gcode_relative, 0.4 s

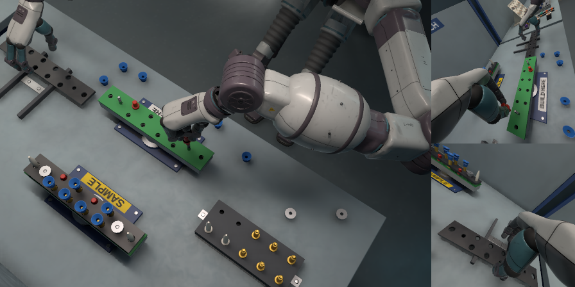R 790 -416 79, 0 0 -100, 100 5 0, 71, tips 22 12 154, 30 104 155, 6 104 155. L 752 91 159, 1 2 -100, -69 73 1, 0, tips 21 -45 153, 24 -71 155, 9 -55 79. Base. Camera 1088 429 1058, -36 -27 -89, -63 78 2

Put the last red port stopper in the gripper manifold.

T1 G91 G1 X0.0 Y0.0 Z0.0 A0.0 B0.0 C0.0 S71.0
T2 G91 G1 X-18.4 Y-70.2 Z-23.0 A0.2 B0.0 C0.5 S0.0
